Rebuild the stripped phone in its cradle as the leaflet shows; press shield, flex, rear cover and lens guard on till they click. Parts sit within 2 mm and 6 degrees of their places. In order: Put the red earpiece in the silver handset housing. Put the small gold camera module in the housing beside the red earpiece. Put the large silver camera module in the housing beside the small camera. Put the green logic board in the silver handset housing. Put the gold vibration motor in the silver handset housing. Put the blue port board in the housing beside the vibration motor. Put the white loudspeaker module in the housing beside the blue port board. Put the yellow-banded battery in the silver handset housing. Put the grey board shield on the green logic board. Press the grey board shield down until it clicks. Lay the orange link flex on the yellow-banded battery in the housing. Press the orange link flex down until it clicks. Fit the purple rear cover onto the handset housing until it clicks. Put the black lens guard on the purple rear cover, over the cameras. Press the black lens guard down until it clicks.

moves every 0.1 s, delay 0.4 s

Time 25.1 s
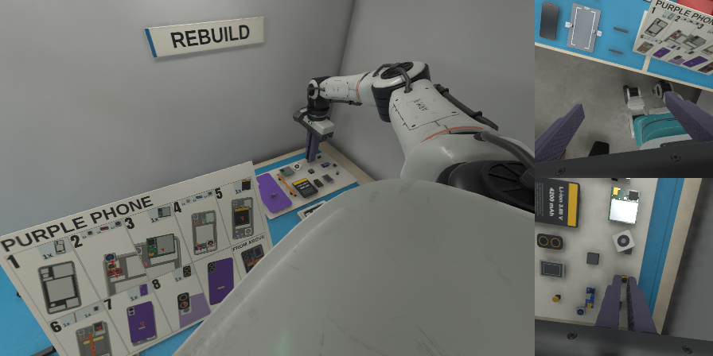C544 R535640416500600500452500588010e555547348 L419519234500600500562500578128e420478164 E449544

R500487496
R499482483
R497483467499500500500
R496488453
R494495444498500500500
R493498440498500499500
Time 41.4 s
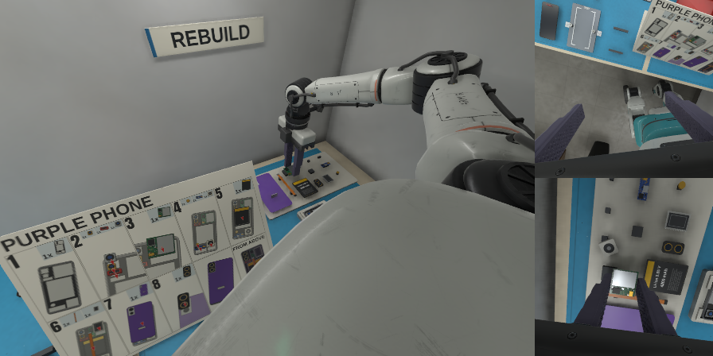C544 R517632391499600502548502412039e569542344 L419519234500600500562500578128e420478164 E449544

R523504454502500501500
R518507462501500502500
R514510472501500501500
R508511484501500501500
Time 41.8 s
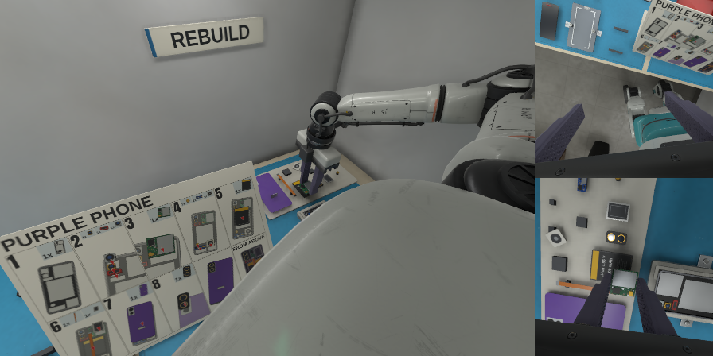C544 R529631369497600507548507412039e590543330 L419519234500600500562500578128e420478164 E449544

R503510493
R501506498
hold
R500501500500499500500
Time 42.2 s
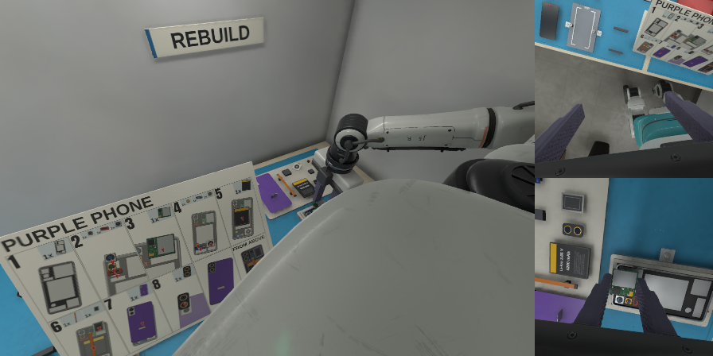C544 R536635354495599510547511413039e602544316 L419520234500600500562500578128e419478164 E449544

hold
hold
hold
R500501500
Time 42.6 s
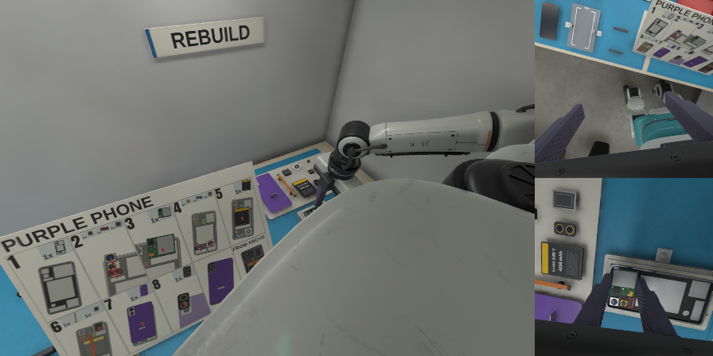C544 R536637353495599510548512413039e603544315 L419520234500600500562500578128e420478164 E449544

R500502500
R500503500
R500503500
R500502500
R500501500
hold
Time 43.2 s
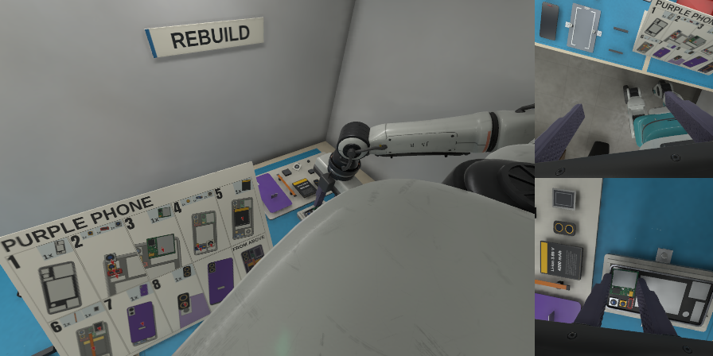C544 R536638353495599510548512413039e603544315 L419520234500600500562500578128e420478164 E449544

hold
hold
R500501500500500500504
hold
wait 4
